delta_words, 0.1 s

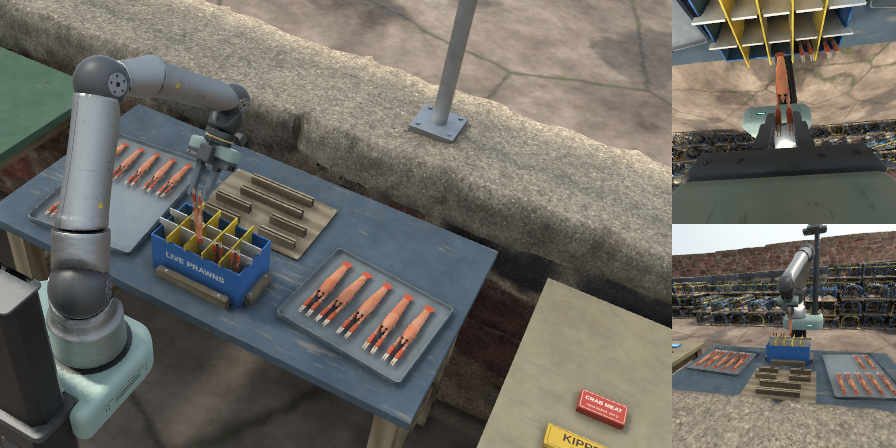R -194 1109 1295, -28 79 -54, 89 -1 -46, 25. Base. Camera 1401, 7 67 74, 99 -11 0

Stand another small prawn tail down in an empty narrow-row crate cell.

R right 1 down 39 away 1 tipnear 1 close 5 B500500500
